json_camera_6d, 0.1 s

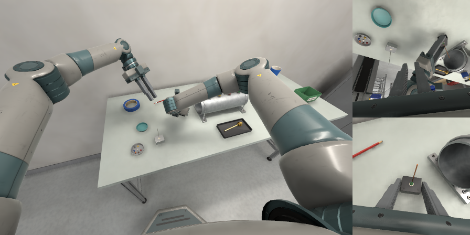R 39 -39 845, 24 7 97, 93 28 -25, 55. L -126 -109 669, 50 80 34, 54 -59 59, 18. Camera 1446, 0 -67 -74
{"right": {"position": [0.039, -0.039, 0.845], "rotation": [0.283, -0.959, -0.005, 0.929, 0.275, -0.247], "gripper": 0.055}, "left": {"position": [-0.126, -0.109, 0.669], "rotation": [-0.673, 0.112, 0.731, 0.544, -0.595, 0.592], "gripper": 0.018}}

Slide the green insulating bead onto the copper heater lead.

{"right": {"position": [0.039, -0.039, 0.845], "rotation": [0.283, -0.959, -0.005, 0.929, 0.275, -0.247], "gripper": 0.072}, "left": {"position": [-0.126, -0.109, 0.669], "rotation": [-0.674, 0.111, 0.730, 0.543, -0.596, 0.592], "gripper": 0.018}}
